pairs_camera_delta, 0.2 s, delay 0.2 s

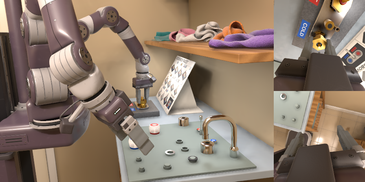R -8 111 615, 52 73 45, 53 14 -84, 94. L 30 49 1420, 1 95 31, 92 -13 38, 35. Base. Camera 423, -6 -98 -21

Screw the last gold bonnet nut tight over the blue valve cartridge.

R: position x=+0 y=+0 z=+0 | L: position x=+0 y=+2 z=+2 rotation rx=-5.4 ry=+0.8 rz=-2.1 grip=-12 | base forward=+0 left=+0 turn_left=+0.0
